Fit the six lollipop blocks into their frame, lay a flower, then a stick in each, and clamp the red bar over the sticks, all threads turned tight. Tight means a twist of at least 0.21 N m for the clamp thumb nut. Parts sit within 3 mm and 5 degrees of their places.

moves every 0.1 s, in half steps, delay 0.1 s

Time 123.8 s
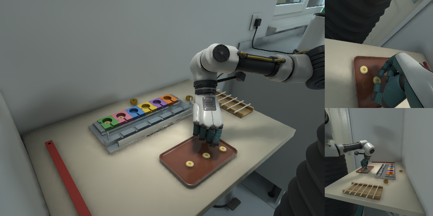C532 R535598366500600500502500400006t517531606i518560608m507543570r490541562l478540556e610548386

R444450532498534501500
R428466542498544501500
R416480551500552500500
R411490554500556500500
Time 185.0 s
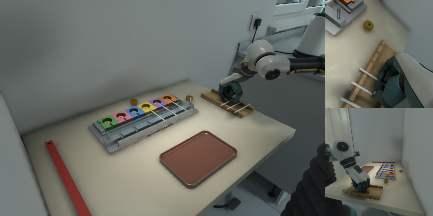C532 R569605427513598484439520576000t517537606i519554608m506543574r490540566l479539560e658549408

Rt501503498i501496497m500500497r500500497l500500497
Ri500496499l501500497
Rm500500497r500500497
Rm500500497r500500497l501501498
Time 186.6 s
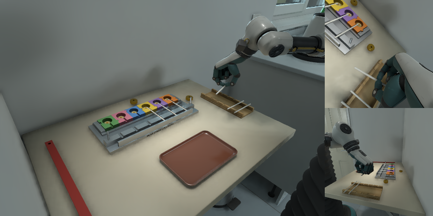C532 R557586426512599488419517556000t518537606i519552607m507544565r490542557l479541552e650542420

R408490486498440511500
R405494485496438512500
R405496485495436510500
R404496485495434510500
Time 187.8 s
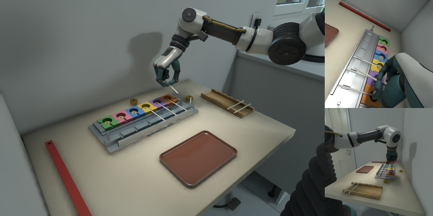C532 R506584418509599486416500446000t518537606i519552607m507544565r490542557l479541552e591539405

R504496501
R502496499501500502500
hold
hold
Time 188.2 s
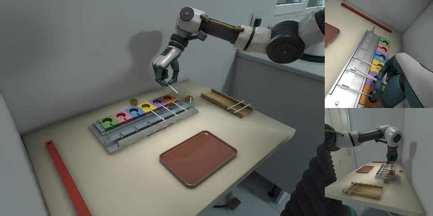C532 R506584419508599486416500446000t518537606i519552607m507544565r490542557l479541552e592539405

B502503505
B509510519
B516518536
B520523545
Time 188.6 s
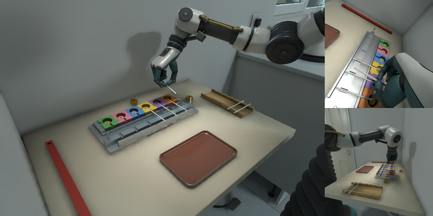C532 R501584413508599486418499443000t518537606i519552607m507544565r490542557l479541552e584539399

B519522541
B512514526
hold
hold
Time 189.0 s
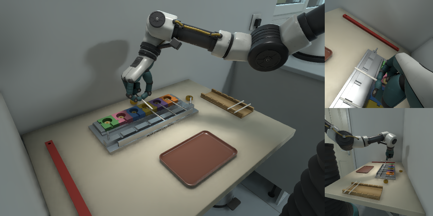C532 R483585389511599488424501435000t518537606i519552607m507544565r490542557l479541552e572539389

hold
hold
hold
hold
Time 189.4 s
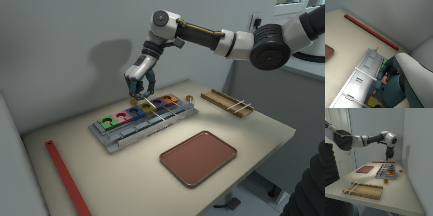C532 R486584393510599487424499435000t518537606i519552607m507544565r490542557l479541552e572539389

hold
hold
hold
hold
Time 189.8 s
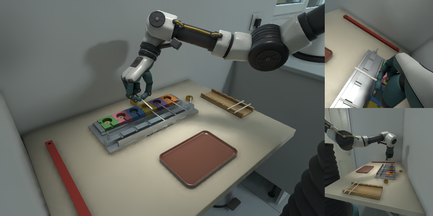C532 R485584392510599487424500435000t518537606i519552607m507544565r490542557l479541552e572539389

R497530503500496500500
R491562506500494500500
R493578506500494500500
R498566502
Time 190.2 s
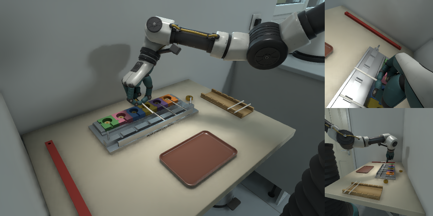C532 R484593393511599487425500433000t518537606i519552607m507544565r490542557l479541552e567535387

R502540500
R504512499
hold
hold
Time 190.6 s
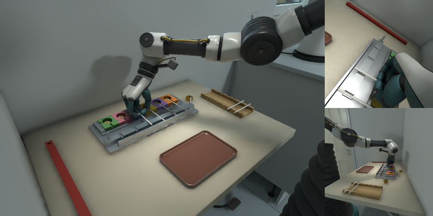C532 R484601394511599488426499433000t518537606i519552607m507544565r490542557l479541552e564534385

hold
hold
R501496496
hold
hold
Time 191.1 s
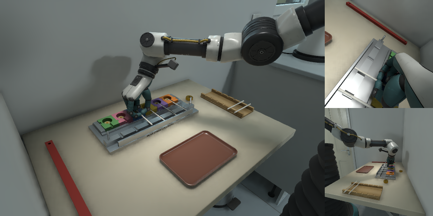C532 R483601394511599488426500433000t518537606i519552607m507544565r490542557l479541552e564534385

hold
R503498497t499503499i501496497
R503502497500502500500
R503504495
R503506495
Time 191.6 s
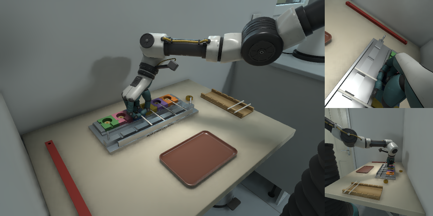C532 R483602393511599487425499433000t517537606i519552607m507544565r490542557l479541552e564534385

hold
hold
hold
R504496499
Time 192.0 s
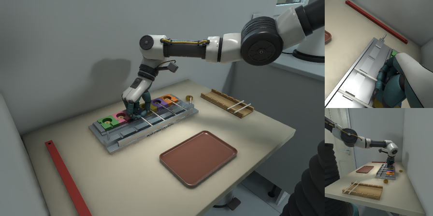C532 R483602393511599487425499433000t517537606i519552607m507544565r490542557l479541552e564534385

Rt500502500i500497498
Rt500501500i500499499
R502498498t500499500i500501500
Rt500497500i500503500
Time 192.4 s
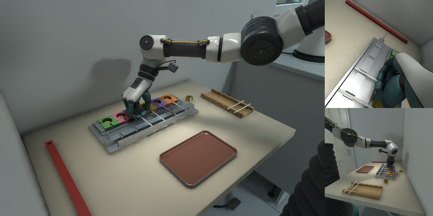C532 R483603393511599487425499433000t517537606i519552607m507544565r490542557l479541552e563533385

R503496497t500494501i500506500
R503492497t500492501i499510500m500499503r500499504l500499503
R506486499t500491501m500500506
R504472499t500493501m500500506
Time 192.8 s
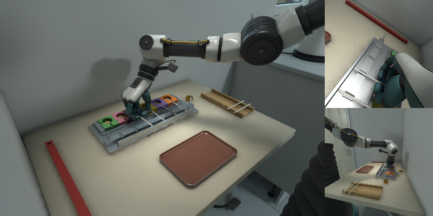C532 R483602393511599488425500433009t517529607i518561607m507544568r490541560l478540554e564534385

R503462497t500501500m500500506r500500502l500500502
R503470497t500505499r500500502
R503486497r500500502l500500502
Rr500500502
